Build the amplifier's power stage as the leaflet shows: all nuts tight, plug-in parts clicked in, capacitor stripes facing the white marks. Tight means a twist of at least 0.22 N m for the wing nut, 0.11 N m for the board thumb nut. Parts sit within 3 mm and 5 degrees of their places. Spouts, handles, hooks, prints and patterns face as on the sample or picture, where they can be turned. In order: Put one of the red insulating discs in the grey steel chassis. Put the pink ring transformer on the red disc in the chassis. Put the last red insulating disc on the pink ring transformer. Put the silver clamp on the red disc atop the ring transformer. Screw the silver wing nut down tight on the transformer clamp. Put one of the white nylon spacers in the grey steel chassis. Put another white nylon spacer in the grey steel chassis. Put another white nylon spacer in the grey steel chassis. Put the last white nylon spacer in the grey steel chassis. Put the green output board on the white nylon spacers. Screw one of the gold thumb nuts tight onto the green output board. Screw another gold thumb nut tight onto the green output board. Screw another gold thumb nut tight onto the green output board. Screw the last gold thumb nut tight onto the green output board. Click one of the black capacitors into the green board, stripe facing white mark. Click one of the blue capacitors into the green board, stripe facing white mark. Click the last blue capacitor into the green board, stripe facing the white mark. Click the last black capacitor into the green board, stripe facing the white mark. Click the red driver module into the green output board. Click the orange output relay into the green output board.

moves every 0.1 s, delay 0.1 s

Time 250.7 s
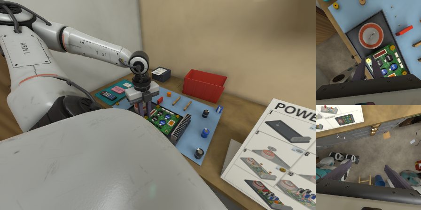C543 R598560166500600500553500415128e553508107 L486601335500600500579500561023e415510328 E558542

L500499500500445500500
L500499500501445500500
L500499500501445500500
L500499499500445499500
L500500500500445499500
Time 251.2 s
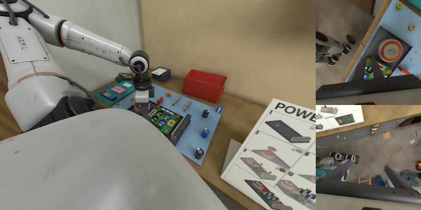C543 R598560166500600500553500415128e553508107 L486600335499600500497500600023e417505327 E558542

L500500500500445500500
L501500500500445500500
L500500500500445500500
L499500500500445500500
L500500500500445500500
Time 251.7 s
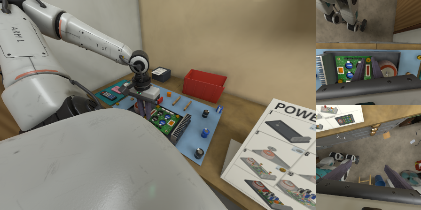C543 R598560166500600500553500415128e553508107 L486600335500600500407500538023e420498324 E558542

L501501500500446500500
L500501500500445500500
L500501500500445500500
L500501500500445500500e509489495
L500501500500445500500e505494497
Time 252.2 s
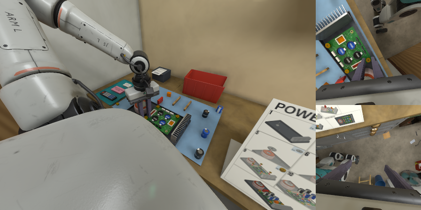C543 R598560166500600500553500415128e553508107 L486601335500600500421500439023e426490322 E558542

L499501500500449500500
L500500500500469500500
L500500500500489500500
hold
L500500500500500500477
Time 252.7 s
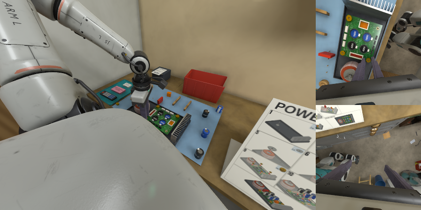C543 R598560166500600500553500415128e553507107 L486601335500600500479500402023e429486320 E558542

hold
hold
hold
hold
hold
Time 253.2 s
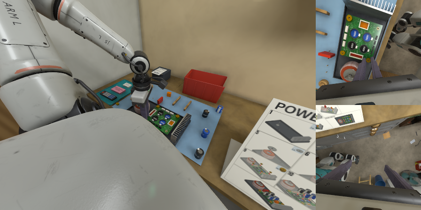C543 R598560166500600500553500415128e553508107 L486601335500600500479500402018e429486320 E558542

L500500500500504500500
L500500500500522500500
L500500500500542500500
L500500500500551500500
L500500500500552500500
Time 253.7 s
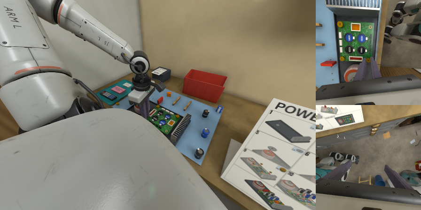C543 R598560166500600500553500415128e553508107 L486601335500600500449500414016e426489321 E558542

L500500500500552500500
L500500500500552500500
L500500500500552500500
L500500500500553500500
L500500500500553500500
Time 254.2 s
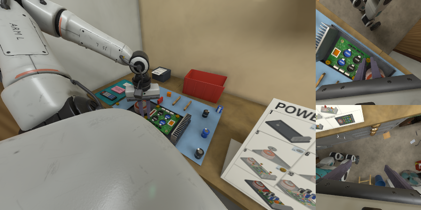C543 R598560166500600500553500415128e553508107 L486601335500600500400500496016e420498324 E558542

L500500500500552500500
L500500500500552500500
L500500500500552500500
L499500500500552500500
L499500500500552500500
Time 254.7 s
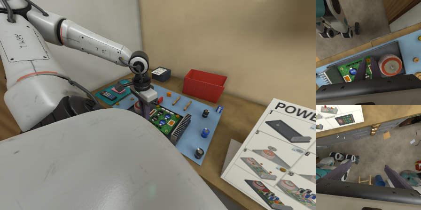C543 R598560166500600500553500415128e553508107 L486601335500600500443500582016e417504326 E558542

L499500500500553500500
L499500500500553500500
L499500500500552500500
L499500500500552500500
L499500500500552501500
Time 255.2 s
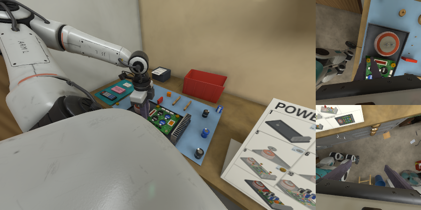C543 R598560166500600500553500415128e553508107 L486601335500600500538500593016e415509327 E558542

L499500500501552500500
L499500501500552500500
L499500501500553501500
L499500501500553500500
L500500501501552500500
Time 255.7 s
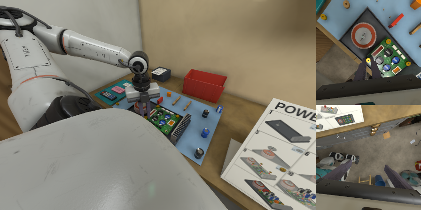C543 R598560166500600500553500415128e553508107 L486601335500600500598500518016e413513328 E558542

L500500500501552500500
L500500501500552500500
L500500501500552500500
L500500501501551500500
L500500500501542500500
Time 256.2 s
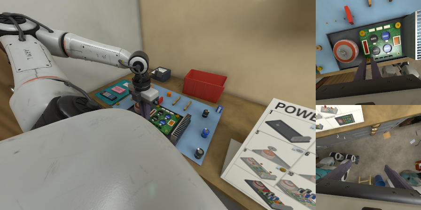C543 R598560166500600500553500415128e553508107 L486601335500600499576499435016e413515329 E558542

L500500500500530500500
L500500500500519500500
L500500500500511500500
L500500500500505500500
hold
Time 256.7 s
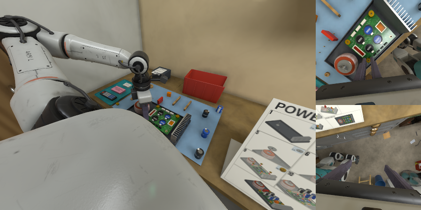C543 R598560166500600500553500415128e553508107 L486601335500600500524500403016e413516329 E558542

hold
L500500500500500500510
L500500500500500500507
hold
hold
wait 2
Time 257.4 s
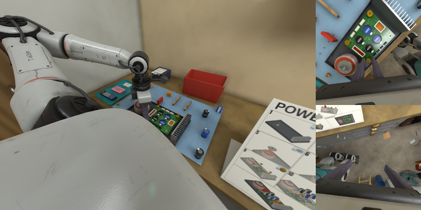C543 R598560166500600500553500415128e553508107 L486601335500600500522500403023e413516329 E558542

L500499500
L500498500
L500497501500487500500
L500498500500465500500
L500500500500450500500
L500500500500446500500
